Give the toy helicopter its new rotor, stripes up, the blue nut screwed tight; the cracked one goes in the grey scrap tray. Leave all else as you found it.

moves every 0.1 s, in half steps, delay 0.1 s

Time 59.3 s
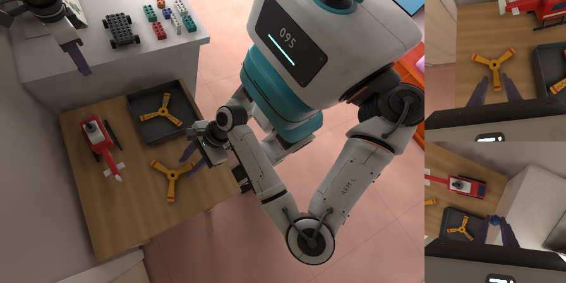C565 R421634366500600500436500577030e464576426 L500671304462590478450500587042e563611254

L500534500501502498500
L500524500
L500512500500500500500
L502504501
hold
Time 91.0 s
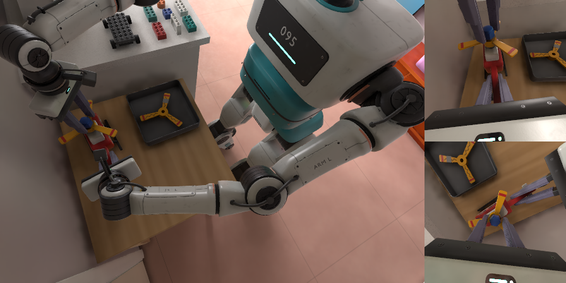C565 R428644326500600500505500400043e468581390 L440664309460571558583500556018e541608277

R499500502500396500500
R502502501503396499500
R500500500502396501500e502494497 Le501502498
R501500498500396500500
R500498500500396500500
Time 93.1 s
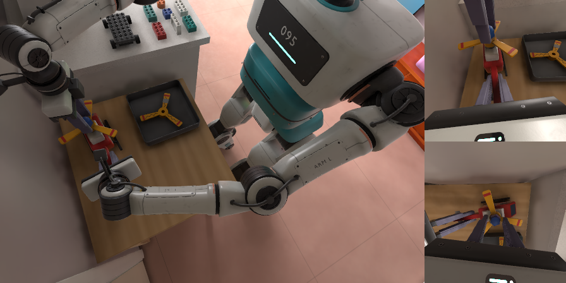C565 R428644327500600500471500596043e468580390 L440664309460571558583500556018e541608276

hold
R499500502500502500469
hold
R500500500500508500500
R500500500500544500500
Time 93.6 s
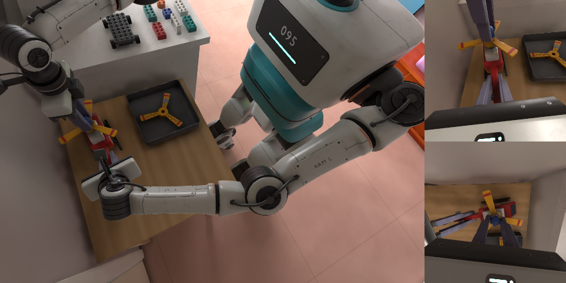C565 R428644327500600500472500596031e468580390 L440664309460571558583500556018e541608277

R500500500500584500500e499498502
R500500500500600500500
R499500502500604500500
R499500502500604500500
R499500502499604502500e499496502 Le503502499
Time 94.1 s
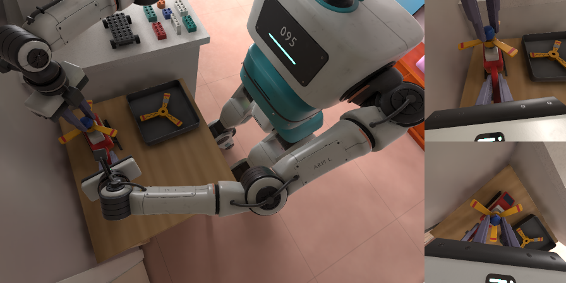C565 R428644326500600500552500586031e468580390 L440664309460571558583500556018e541608276

R499500502499604502500
R499500502500606500500
R499502502500606500500
R500500500502604501500e501496498
R500500500502604501500
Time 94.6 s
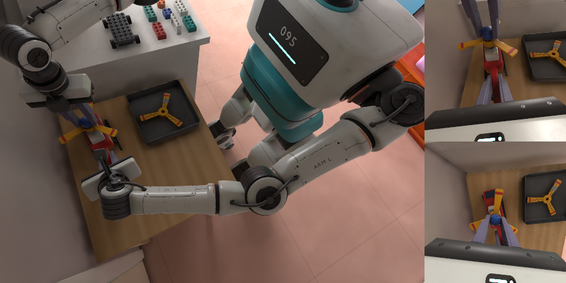C565 R428644326500600500600500502031e468580390 L440664309460571558583500556018e541608277

R499502502500604500500
R499502502500604500500
R501500503502604501500
R502500501502604501500e500498500
R502500501502604501500
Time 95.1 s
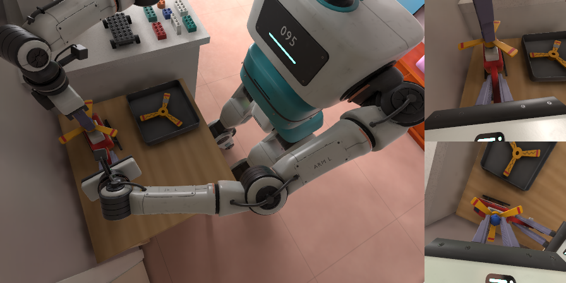C565 R428644326500600500556500417031e468581390 L440664309460571558583500556018e541608277

R500502500500606500500
R500502500500606500500e499498497
R502500501500604500500
R502500501502604501500
R500500500500604500500
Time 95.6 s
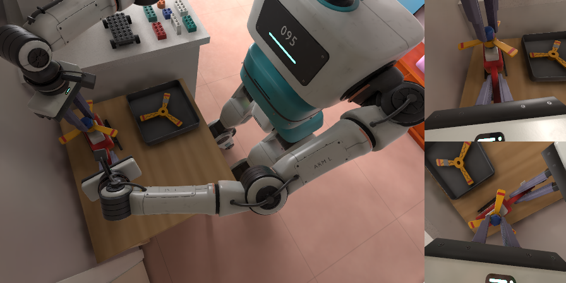C565 R428645327500600500460500408031e468581390 L440664309461571558583500556018e541608277

R500500500500604500500
R500500500500604500500e499496497
R500500500500604500500
R500500500500604500500
R500500500500598500515
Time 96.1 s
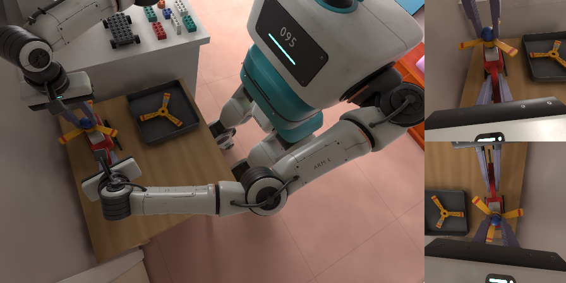C565 R428645327500600500401500484031e468581390 L440664309460571558583500556018e541608276

R500500500500560500512
R500500500500520500500
hold
R500500500500500500500
hold
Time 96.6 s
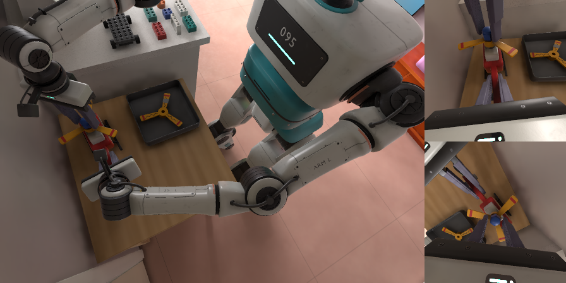C565 R428645327500600500402500521043e468582390 L440664309460571558583500556018e541608276

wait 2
R501500498500456500500
R501500498500412500500e500494500
R500500500500400500500
R500500500500398500500
R502502501501398498500
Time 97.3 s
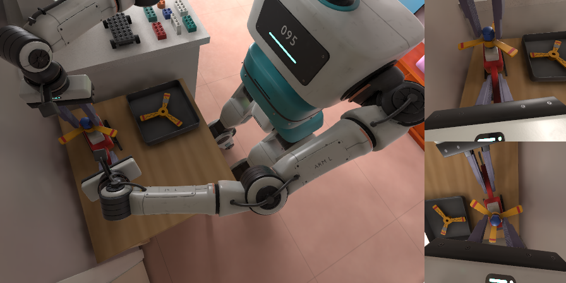C565 R428645326499600500408499460043e468581390 L440664309460571558583500556018e541607277

R500500500500398500500e501494498 Le499502497
R500498500500398500500
R500498500502398501500
R500500500500398500500
R502502501501398498500
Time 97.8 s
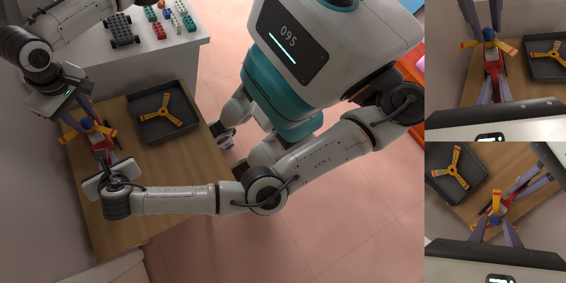C565 R428645326499600500482500402043e468581390 L440664309460571558583500556018e541608276

R500500500501398498500e501494498
R501500498500398500500
R500498500500398500500
R500500500500398500500
R500500500500398500500
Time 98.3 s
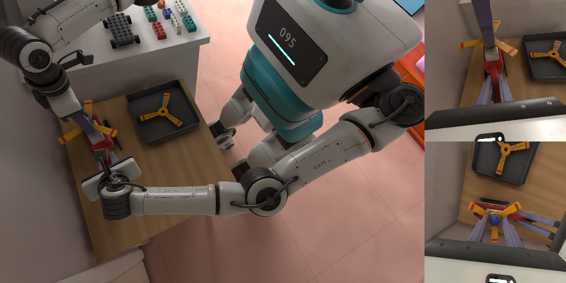C565 R428645326500600500572500430043e468581390 L440664309460571558583500556018e541608276

R500500500502406501500e500492500
R500500500502442501500
R501500498500480500500
hold
R499500502500500500460
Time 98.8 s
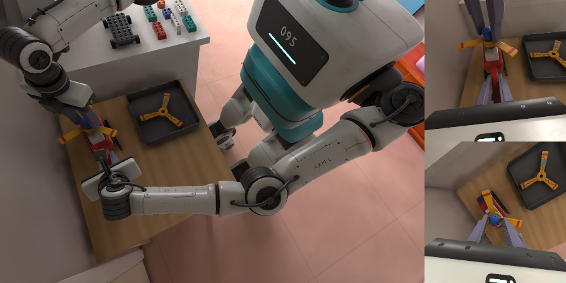C565 R428645326500600500598500479043e468580390 L440664309460571558583500556018e541608276

R500498500500500500460
R500498500500500500460
R500500500
R501500498500500500469
hold
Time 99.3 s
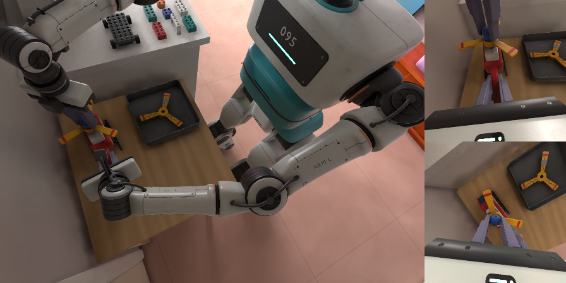C565 R428645326500600500598500479031e468580390 L440664309460571558583500556018e541608276

R501500498500508500500
R500500500498544499500
R500502500498584499500
R500502500500600500500
R501500498500602500500
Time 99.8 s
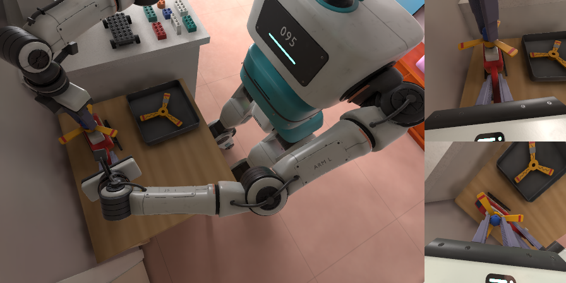C565 R428645326500600500580500440031e468581389 L440664309460571558583500556018e541608276

R500500500499602502500e498500503
R500500500499602502500
R500502500500602500500
R500502500500604500500e500496500
R502500501499604502500
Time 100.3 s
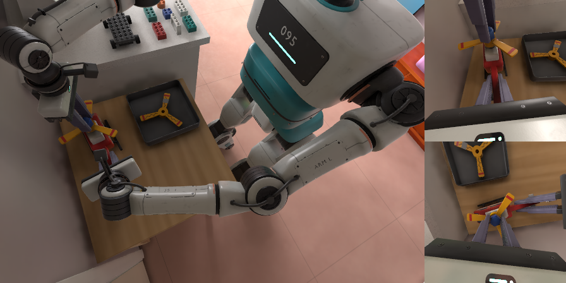C565 R428645326500600500494500400031e468581390 L440664309460571558583500556018e541608276

R502500501499602502500
R500502500500602500500
R500502500500602500500
R500500500500602500500
R500500500500596500500e500498500
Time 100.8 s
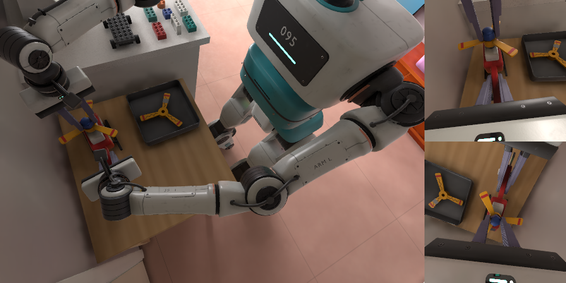C565 R428645326500600500414500449031e468582390 L440664309461571558583500556018e541608277

R500500500500560500500
R500500500499522502500
hold
R500500500500502500500
hold
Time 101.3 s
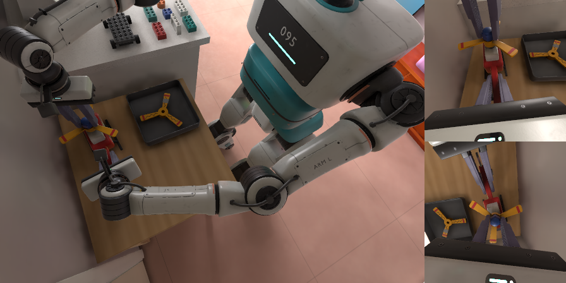C565 R428645326500600500401500483030e468581390 L440664309461571558583500556018e541608277

hold
R500500500502502501520 L498500499500498500532
hold
hold
hold
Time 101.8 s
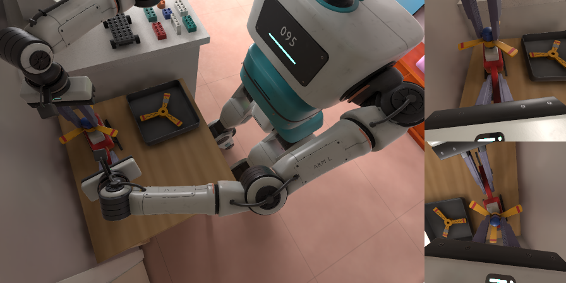C565 R428645326500600501401500484050e468581390 L440664309461571558583500556024e541608277

hold
hold
R500498500 L501498498
R500488500 L504492493
R500474500498500499539 L510480487500500500540
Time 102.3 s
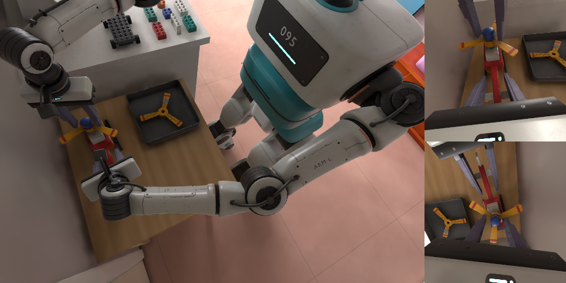C565 R428645326499600501401500484050e468581390 L440664308460571558583500556050e541608276

R505454503 L516462477
R515438511 L519444472
R535440527 L516422477
R554454546e480482574 L511410485
R562464553e483486576 L508410491
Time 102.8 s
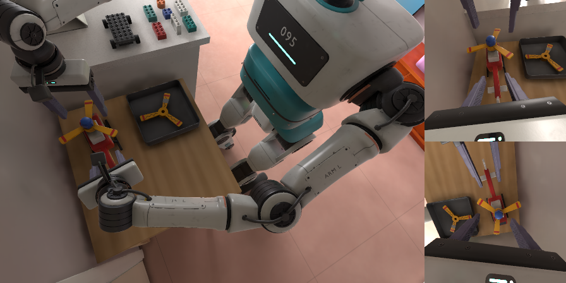C565 R434631330499600500401499484089e465575400 L444649302460571558582500557077e546602266

R559472549e489492566 L507418492
R544480535 L504440493
R527488521501500498500 L502464497
R513496510 L501486498
hold
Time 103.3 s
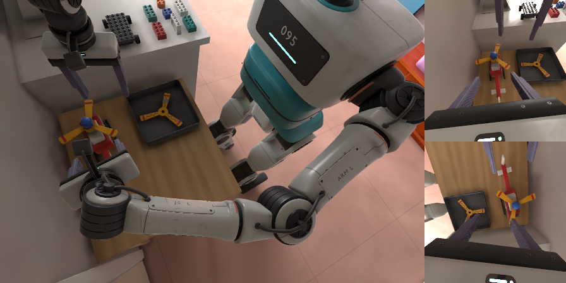C565 R445625340499600500401499484089e463574412 L445632301460571558582500557090e546596263

hold
hold
hold
hold
hold
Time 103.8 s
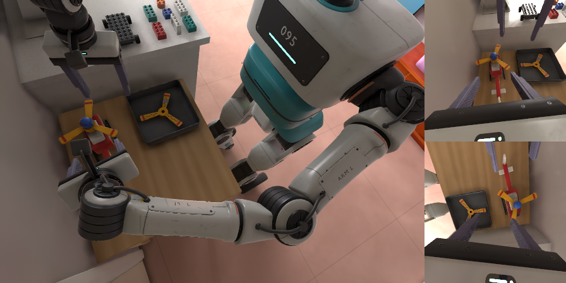C565 R446625340500600500401500484089e463574411 L445632301460571558583500556090e546596263

hold
hold
hold
hold
hold
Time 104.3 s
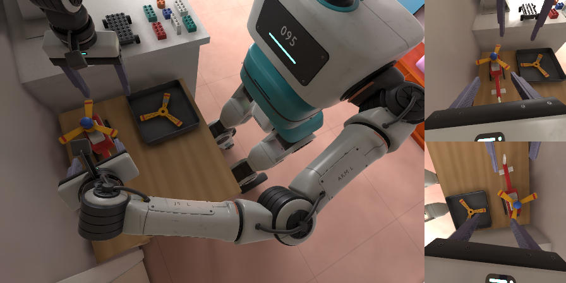C565 R446625340500600500401500484089e463574411 L445632301460571558583500556090e546596263

done
